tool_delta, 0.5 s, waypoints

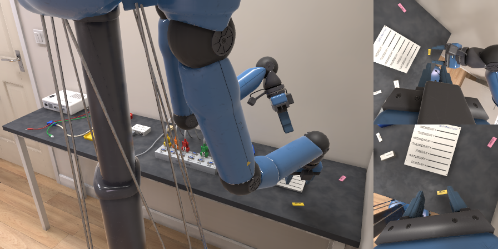R 372 698 910, 1 91 42, 100 1 -5, 58. L 339 534 982, 32 86 -39, -17 -36 -92, 24. Base. Camera 1610, -1 46 89, 100 2 0

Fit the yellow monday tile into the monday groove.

R478514555500500500496 L500499500500500500500 B500500500
